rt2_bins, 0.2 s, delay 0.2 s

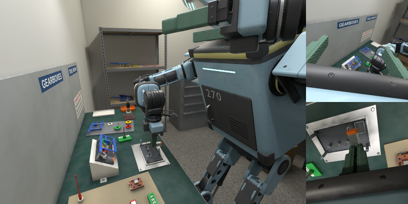R 385 -73 91, 0 -10 -99, 4 99 -10, 3. L 403 202 499, 56 -83 -7, -83 -55 -6, 110. Base. Camera 560 470 460, -30 -91 -30, -95 32 -2

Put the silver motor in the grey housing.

0 128 128 126 129 128 127 255 128 128 128 128 128 128 0 128 128 128
